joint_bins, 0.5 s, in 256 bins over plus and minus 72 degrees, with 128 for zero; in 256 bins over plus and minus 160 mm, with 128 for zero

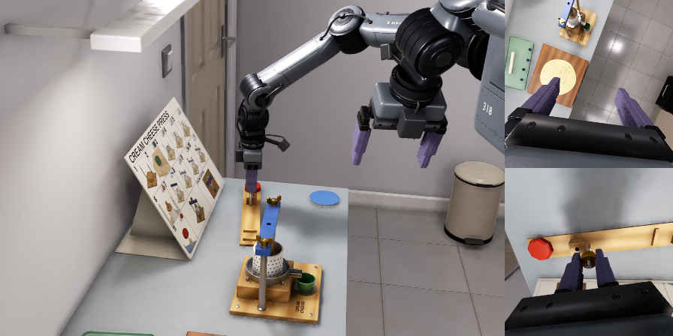R joints 83 58 -125 64 -51 13 108, 475 -561 77, 0 0 -100, 10 99 0, 24. L joints 133 56 -102 125 -73 39 -107, 379 173 504, 1 -35 -94, -99 9 -4, 94. Torso joints 585. Base. Camera 729 1018 907, -14 -89 -44, -99 15 3

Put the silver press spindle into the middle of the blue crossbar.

133 133 134 134 119 124 119 31 128 128 128 128 128 128 128 255 128 128 128 128
